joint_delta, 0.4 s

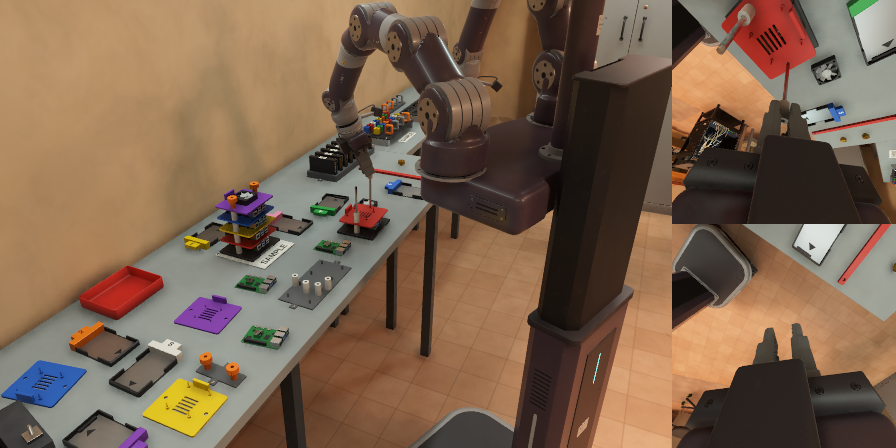R joints 18 20 33 103 0 24 -78, 391 -294 1067, 0 0 -100, 87 -50 0, 21. L joints -16 53 20 69 30 44 60, 492 -17 1010, -14 -32 -94, 92 -40 -1, 13. Torso joints 884. Base. Camera -529 978 1604, 67 -57 -47, -66 -75 -4

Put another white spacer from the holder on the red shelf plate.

R500500500499500501500500 L500559506462514477481487 B500500500
